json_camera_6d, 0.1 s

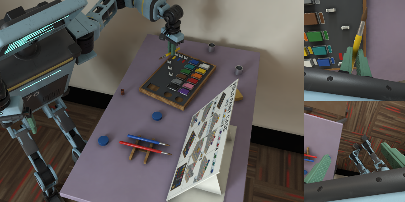R -409 91 945, 1 70 71, -98 14 -13, 110. L 98 -244 1594, 0 70 71, -64 -54 54, 10. Base. Camera 1060, -1 -70 -71
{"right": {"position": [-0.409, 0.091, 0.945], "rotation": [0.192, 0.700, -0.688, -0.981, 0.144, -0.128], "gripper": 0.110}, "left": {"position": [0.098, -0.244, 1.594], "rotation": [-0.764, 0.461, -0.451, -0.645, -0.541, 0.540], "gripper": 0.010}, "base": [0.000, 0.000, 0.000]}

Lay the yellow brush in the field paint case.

{"right": {"position": [-0.408, 0.091, 0.945], "rotation": [0.192, 0.700, -0.688, -0.981, 0.143, -0.128], "gripper": 0.110}, "left": {"position": [0.102, -0.249, 1.617], "rotation": [-0.650, 0.545, -0.530, -0.760, -0.461, 0.458], "gripper": 0.000}, "base": [0.000, 0.000, 0.000]}
